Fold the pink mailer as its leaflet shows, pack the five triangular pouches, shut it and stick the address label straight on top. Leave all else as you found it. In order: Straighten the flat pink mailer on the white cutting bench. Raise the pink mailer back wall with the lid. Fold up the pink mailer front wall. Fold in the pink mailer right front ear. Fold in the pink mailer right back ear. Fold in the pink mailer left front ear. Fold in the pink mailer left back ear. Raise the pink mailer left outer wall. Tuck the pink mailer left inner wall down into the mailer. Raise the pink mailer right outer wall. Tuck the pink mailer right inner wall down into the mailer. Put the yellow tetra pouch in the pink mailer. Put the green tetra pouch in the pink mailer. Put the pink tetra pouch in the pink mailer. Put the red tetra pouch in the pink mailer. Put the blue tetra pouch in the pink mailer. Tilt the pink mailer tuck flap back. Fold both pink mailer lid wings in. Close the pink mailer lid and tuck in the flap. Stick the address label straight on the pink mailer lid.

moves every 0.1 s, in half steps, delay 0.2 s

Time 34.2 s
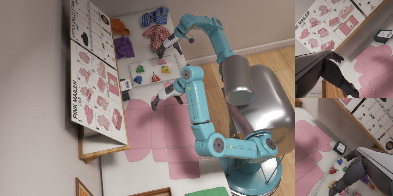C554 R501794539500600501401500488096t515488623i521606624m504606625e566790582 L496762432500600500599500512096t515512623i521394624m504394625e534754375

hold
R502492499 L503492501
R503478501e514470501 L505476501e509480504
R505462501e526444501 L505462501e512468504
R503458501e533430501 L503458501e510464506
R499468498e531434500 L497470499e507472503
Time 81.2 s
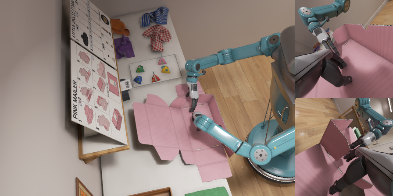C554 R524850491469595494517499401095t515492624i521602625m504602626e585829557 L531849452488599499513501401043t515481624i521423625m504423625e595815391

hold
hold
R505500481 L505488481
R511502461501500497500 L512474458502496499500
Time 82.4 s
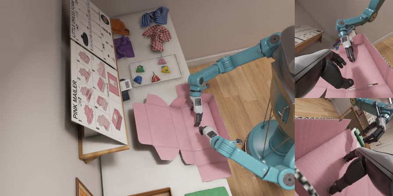C554 R529854470475597494517499401096t515491624i521603625m504602626e582829542 L542832423490596527553528420050t515486624i521420625m504421625e618818362

L544518453544446488500
Ri502501500 L545518454543448490500
Rt502503501 L546518456543448490500
Ri503501500 L543518458540450490500
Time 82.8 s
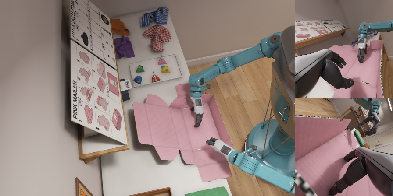C554 R529854469474596493517498401096t514490623i520602625m504602626e582829542 L552830411482584550581542458050t515486624i521420625m504421625e643818349

L529514471528464492500
Rt503504502i503502500 L516508484518478494500
L511508487514484496500e514464496
Ri502501500 L511506491512488497500e521492499
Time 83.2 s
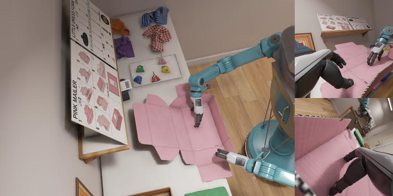C554 R529854469474596493517498401096t514489623i520601626m504602626e582829542 L560833403467571563591542500050t515486624i521420625m504421625e662802342

Rt501511503i501495502m500497500 L511506496512490497500e523514503
R499528503t501517504i500490502m500494500 L511508491511486496500e530532508
Rt501514503i500491502m500496500 L511506487511484496500e537540511
Rt501510503i501494502m500501500 L516514488514482496500e550568521
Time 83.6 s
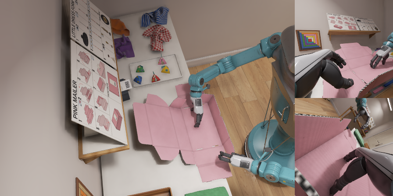C554 R529854469474596493517497401096t514491624i520602625m504601626e582829542 L563833401463565566591540512050t515486624i521420625m504421625e666799342

Rt502507502i501496501 L528538500522474494500e568616548
Rt502506502i501497501m500503500 L539558511528464492500e582644579
Rt502505502i501498501 L529560534525468495500e564644599
Rt502504502 L506556564516478495500e524636607
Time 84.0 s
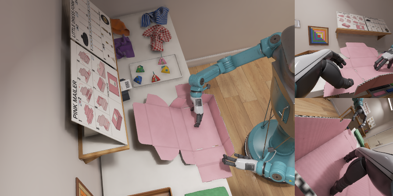C554 R529854469474596494517498401095t513491624i520602625m504599626e582829542 L567837400455559567589534530050t515486624i521420625m504421625e677814348

Rt502503501i502499500m500501500 L491538566510490497500
Rt502506502i502498501 L493516535
L497506507
Rt502508502i501497501m500499500
